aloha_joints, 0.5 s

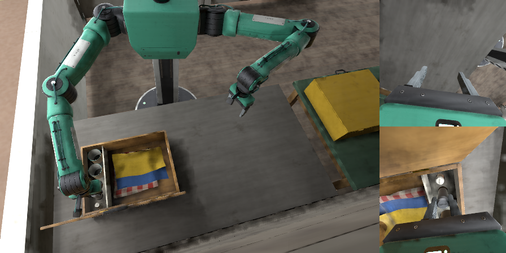R joints 85 26 -93 44 91 -83 8, 797 -313 114, 0 0 -100, 17 -98 0, 28. L joints 112 68 -107 123 99 -89 -6, 465 327 245, -1 0 -100, -87 -49 1, 80. Torso joints 644. Base. Camera 990 27 1092, -45 8 -89, 7 100 6
[1.960, 1.187, -1.872, 2.152, 1.726, -1.545, -0.112, 0.72, 1.483, 0.452, -1.630, 0.761, 1.586, -1.447, 0.135, 0.26, 0.644, 0.000, 0.000, 0.000]

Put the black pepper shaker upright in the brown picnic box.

[1.960, 1.187, -1.872, 2.152, 1.726, -1.545, -0.112, 0.72, 1.473, 0.449, -1.628, 0.757, 1.582, -1.439, 0.133, 0.20, 0.644, 0.000, 0.000, 0.000]
